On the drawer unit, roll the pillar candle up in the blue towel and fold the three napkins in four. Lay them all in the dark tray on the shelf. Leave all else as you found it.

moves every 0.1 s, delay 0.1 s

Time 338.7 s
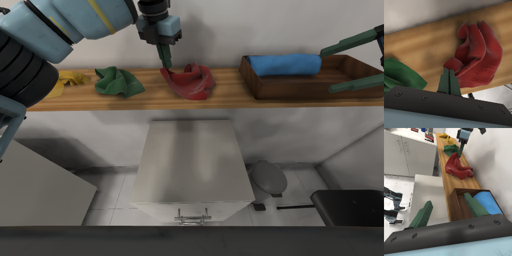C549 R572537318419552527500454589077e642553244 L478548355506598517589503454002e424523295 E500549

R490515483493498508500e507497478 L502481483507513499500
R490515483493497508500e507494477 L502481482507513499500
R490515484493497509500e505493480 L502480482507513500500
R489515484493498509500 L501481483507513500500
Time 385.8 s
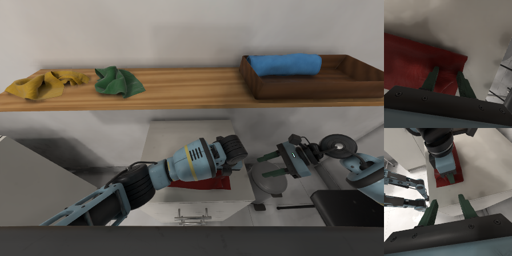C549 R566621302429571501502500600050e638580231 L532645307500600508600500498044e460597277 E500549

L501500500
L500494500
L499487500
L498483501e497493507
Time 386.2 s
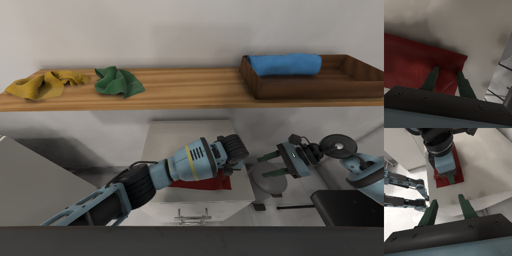C549 R566621302429571501502500600050e638580231 L532643307500600509600500498044e460597277 E500549

L498484501
L499491500
hold
hold
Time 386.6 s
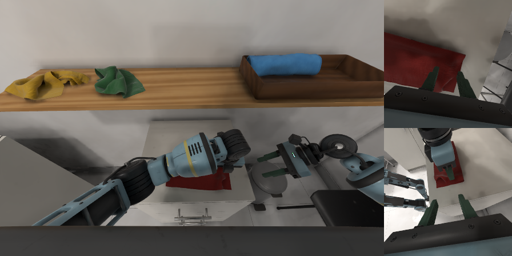C549 R566621302429571501502500600050e638580231 L532638307500600509600500498044e459595279 E500549

L500500500
L500500500500500499494
R502502500496503502500 L500501500500500494500
R504505500491506504500 L499503500499501488494
R505507500489507504500 L498505500498501485500
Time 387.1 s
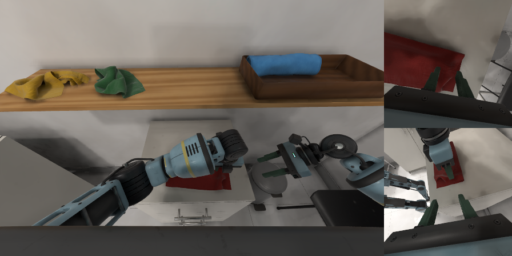C549 R567621302428569501505504600050e638580231 L532638307506599509600494497032e458596279 E500549

R504506500489506504500 L498505500498501485494
R504506500489506504500 L499504500498501485500
R505506500489507504500 L499503500498501485494
R505506500489507504500 L499504500499501485500
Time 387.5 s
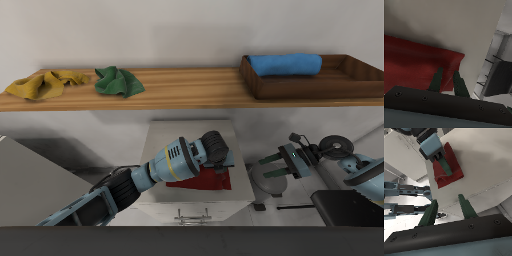C549 R569624302424565497514521597050e637582231 L531640307529596505596472496020e447602276 E500549

R505506500489507504500 L499504500499501486494
R504506500489507504500 L499505500499500491500
R504506500489506504500 L500507500499500497495
R505506501489506504500 L501508500
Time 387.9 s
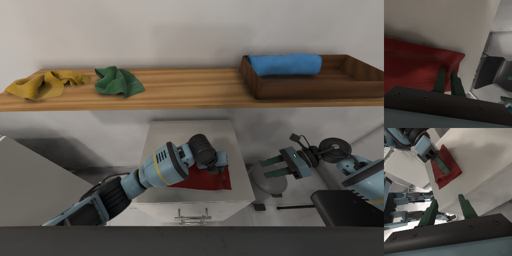C549 R571627302419559494523540589050e636584231 L531643307544590504590456496008e440608271 E500549

R505506501489507504500 L501507500500500500497
R505506501489507504500 L500504500
R505506501489507504503 L500502500
R504506501489507504500 L505502500
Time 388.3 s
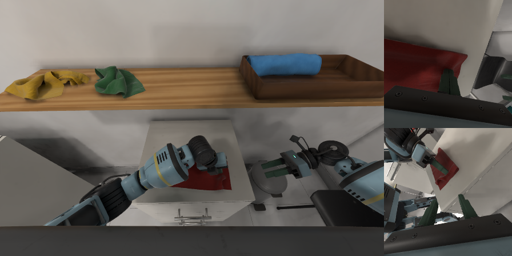C549 R573629302416553494528554579051e636585232 L531644307544590504590456496000e440608270 E500549

R504506500489506504500 L511502500
R505506501489506504500 L514502499
R505506502489507504500 L515502499
R505506501489507504500 L515502500
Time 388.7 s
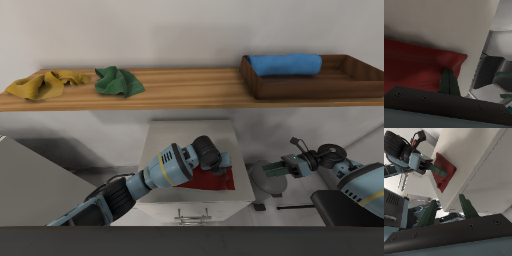C549 R575632302412546494532570564053e634588232 L536644307544590504590456496000e444608271 E500549

R505506501489507504500 L515502500
R505506501489506504500 L514502500
R505505501489506505500 L514502500e512495503
R505505502489507504500 L515502500
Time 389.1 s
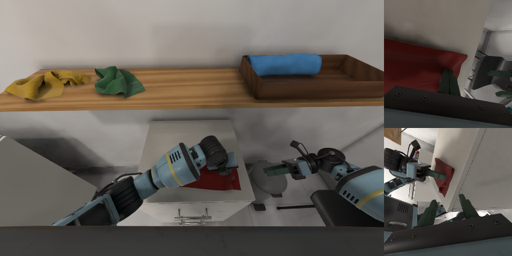C549 R577635303408540496533581548053e633589232 L542644307544590504590456496000e450606272 E500549

R505506502489507504500 L515502500
R505506501489507504500 L515502499
R505506501489507504500 L514502500
R505506502489506504500 L514502500
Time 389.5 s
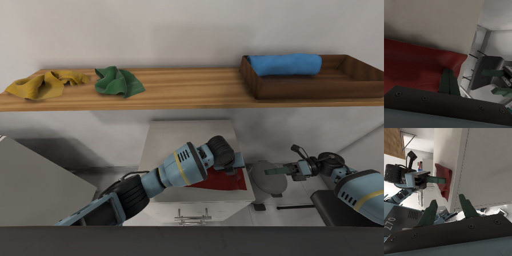C549 R579637303406535499533589532053e632591232 L548644307544590504590456496000e454605272 E500549

R505506502489506504500 L514502500
R505506502489507504500 L515502500
R505507501489507504503 L515502500
R505506502489507504500 L515502499
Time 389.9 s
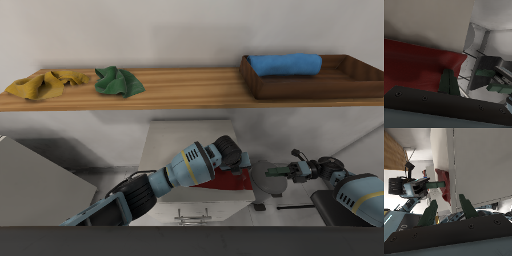C549 R582640304404528504529595511056e631593232 L555644308544590504590456496000e462602272 E500549

R505505502490506504500 L513502499
R503503501494504502500 L508502500
R501502500
R501500501500500500500 L501502500
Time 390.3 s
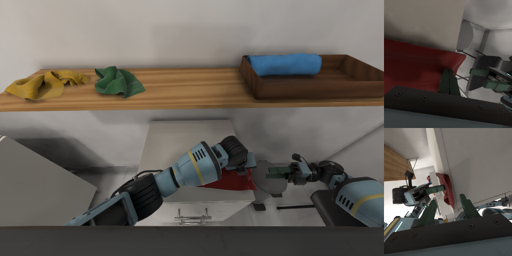C549 R583641304404526508526597500056e630593231 L558644308544590504590456496000e465601272 E500549

hold
hold
R488504502
R475507505
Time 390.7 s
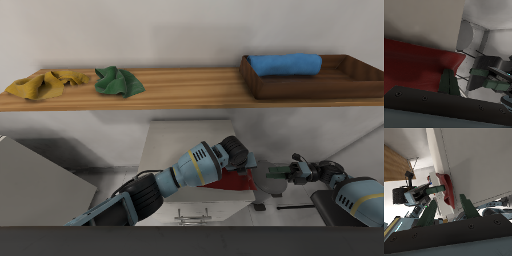C549 R581642305404526508526597501056e630594232 L558644308544590504590456496000e465601272 E500549

R470508506
R472507506
R478505504
R482503501
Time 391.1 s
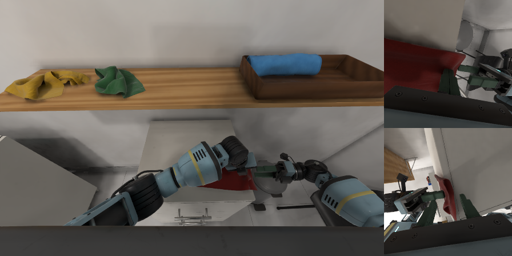C549 R570645307404526507526597501056e627597233 L559644307544590504590456496000e465601271 E500549

R485501500
R487501500
R492501500
hold
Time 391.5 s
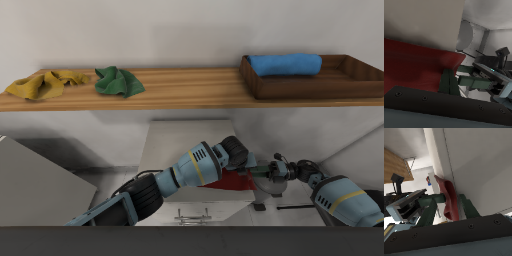C549 R564645307404526507526597501056e625599233 L559644307544590504590456496000e465601271 E500549

hold
hold
R501500500500500501494
R501499500500500502500
R501499500500500502494
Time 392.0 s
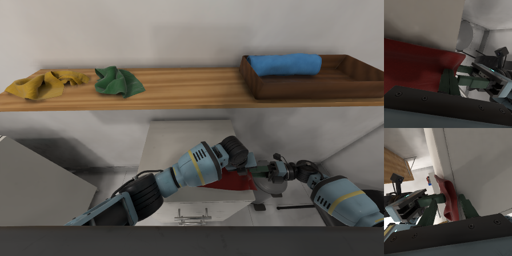C549 R564645307403525507525597501050e625600233 L559644307544590504590456496000e465601271 E500549

R502500500500500502494
R501501500500500502494
R499501501500500501494
R499500501500500500494
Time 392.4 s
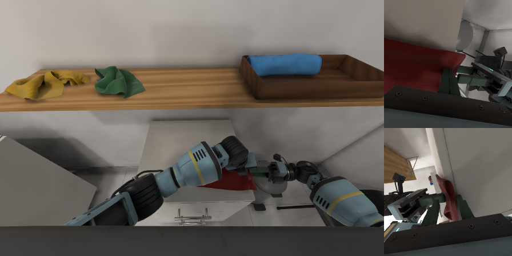C549 R564645307403522507522598501038e624601233 L559644307544590504590456496000e465601271 E500549

R499500500500500500494
R499501500500500500494
R499501500500500500494
R499501500500500500494
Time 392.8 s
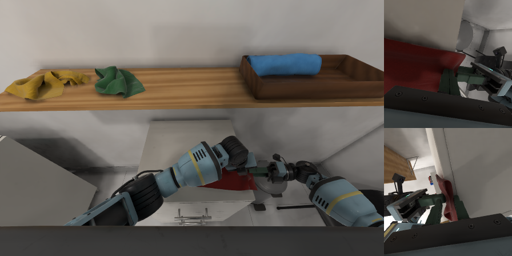C549 R564646307403522507522597501026e624601234 L559644307544590504590456496000e465601271 E500549

R499500500500500500494
R500500500500500500494
R501500500500500500494
R501500500500500500494
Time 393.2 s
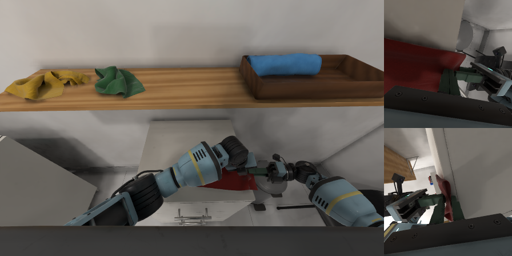C549 R564646307403522507522597501014e624601233 L559644307544590504590456496000e465601271 E500549

R500500500500500500495
hold
R500500500500500500497
L496493500
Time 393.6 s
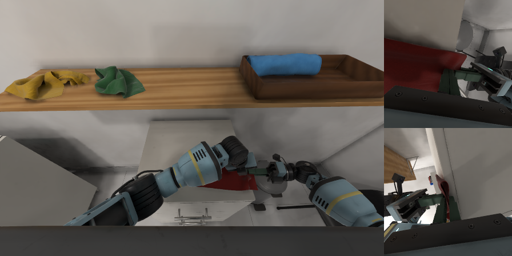C549 R564646307403522507522597501002e624601233 L559644307544590504590456496000e465601271 E500549

R500500500500500500497 L490481499
L479475498
R500501500 L465479495e466506507
R500501500500500500504 L456484493
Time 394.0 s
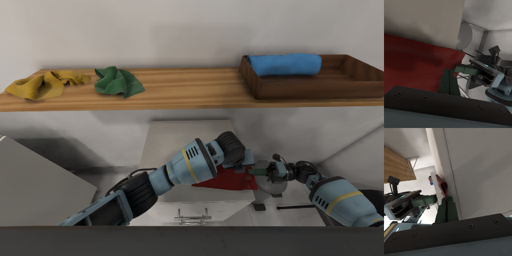C549 R564646307403522507522598501002e624601233 L549636306544590504590456496000e456602274 E500549

L454485492
L455485492
L455485492
L455486492
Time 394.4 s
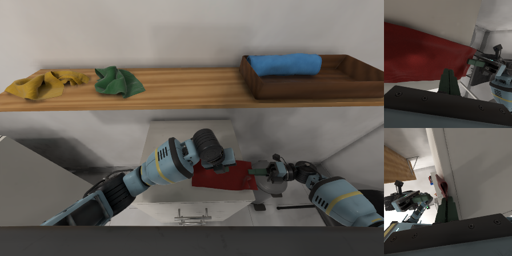C549 R564646307403522507522598501002e624601233 L530629303544590504590456496000e439606273 E500549

L455486492500501500511
L453490493502503499500
L449497496506506498514e446499488
L446502498509509497500
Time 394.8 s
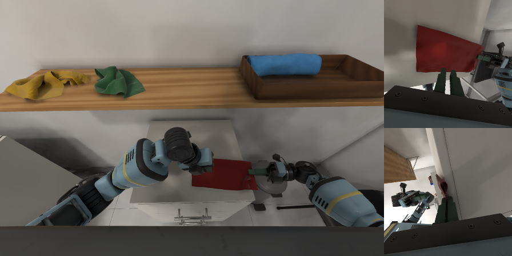C549 R564646307403522507522598501002e624601233 L512624300545589505589455492018e425607270 E500549

L446503499509510496511
L447502499509510496500
L447502498510509496511
L447502498510509496500
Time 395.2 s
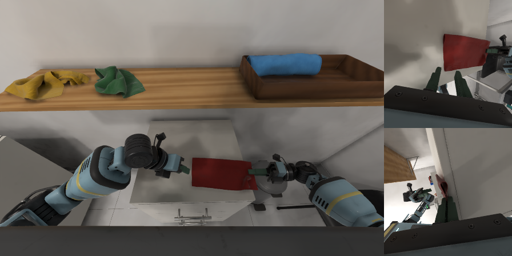C549 R564646307403522507522598501002e624601233 L486625299552584512583453471044e393603256 E500549

L447502499510509496500
L461502499507507497500
L482501499
hold
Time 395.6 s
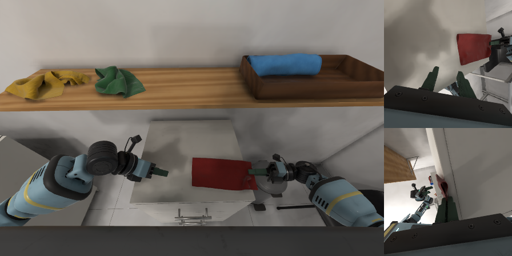C549 R564646307403522507522598501002e624601233 L470626298557581515578453458044e379596245 E500549

L501500501500500500500
hold
hold
R498495500500500496500
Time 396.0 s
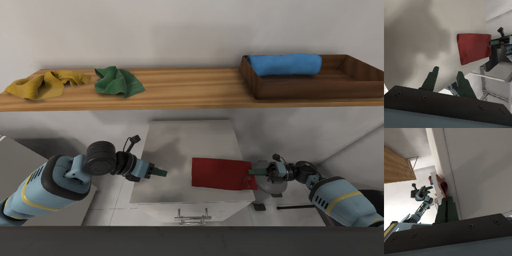C549 R564646307403522507522598501002e624601233 L470626298557581515577453458044e378595244 E500549

R496488500499500491500
R495483500500500488500
R494482499500500487500
R492482499500500487500
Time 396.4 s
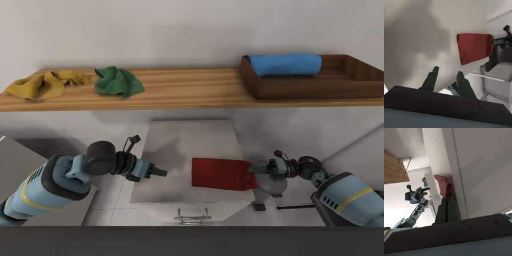C549 R562639307407537507537593501002e630593232 L470626298557581515577453458044e378595244 E500549

R489483500500500486500
R486484501500500485500
R486484501500500484500
R487484500500500484500
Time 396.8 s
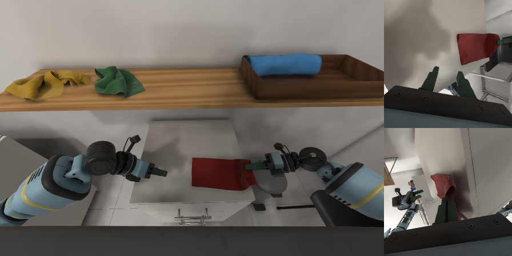C549 R557633307416554508554584501002e634586234 L470626298557581515577453458044e378595244 E500549

R487484500500500484500
R486487500499500485500
R486490500499500486500
R485492500500500487500
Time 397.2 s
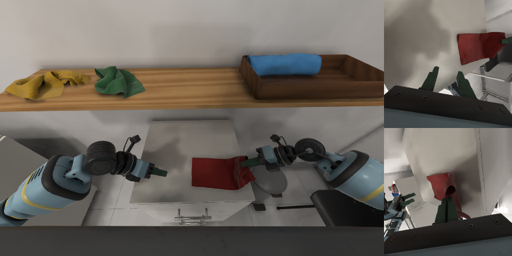C549 R551627307431572508572569501002e636581241 L470626298557581515577453458044e378595244 E500549

R485492501500500487500
R485492501500500486500
R485492501500500486500
R486492501500500487500
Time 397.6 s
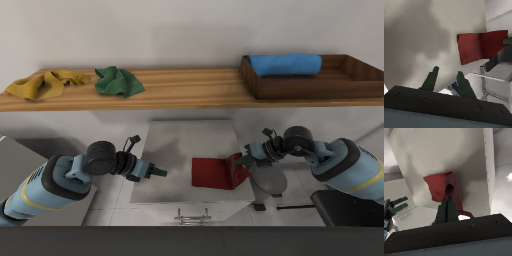C549 R543623307449585508586552501002e629582253 L470626298557581515577453458044e378595244 E500549

R486492500500500487500
R484495500500500486500
R481498501500500485500
R479500502500500484500
